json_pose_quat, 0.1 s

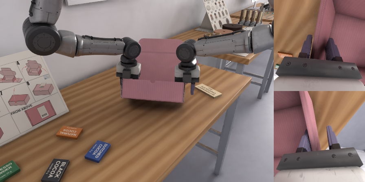R 61 -125 902, -3 -5 -100, -48 -88 6, 37. L 179 95 902, 3 5 -100, -47 -88 -6, 37. Base. Camera -633 305 1351, 83 -25 -49, -30 -95 -1
{"right": {"position": [0.061, -0.125, 0.902], "rotation": [0.028, 0.969, -0.246, -0.009], "gripper": 0.037}, "left": {"position": [0.179, 0.095, 0.902], "rotation": [0.029, -0.969, 0.244, -0.008], "gripper": 0.037}, "base": [0.000, 0.000, 0.000]}

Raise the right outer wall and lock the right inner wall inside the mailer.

{"right": {"position": [0.063, -0.122, 0.931], "rotation": [0.002, 0.969, -0.246, 0.000], "gripper": 0.075}, "left": {"position": [0.178, 0.093, 0.931], "rotation": [0.003, -0.970, 0.245, 0.000], "gripper": 0.075}}
